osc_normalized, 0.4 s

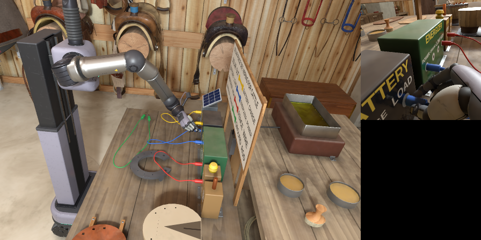R 633 -115 66, 81 2 -59, 2 -100 0, 0, tips 7 33 102, 13 52 105, 6 38 53, -8 36 47. Base. Camera 563 -1122 759, -1 84 -54, 100 6 7

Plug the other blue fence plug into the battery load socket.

[0.042, -0.001, -0.002, 0.000, 0.000, 0.000, 1.00, 0.000, 0.000, 0.000, 0.000, 0.000, 0.000, 0.000, 0.000, 0.000, 0.000, 0.000, 0.000, -0.002, -0.001, -0.001]
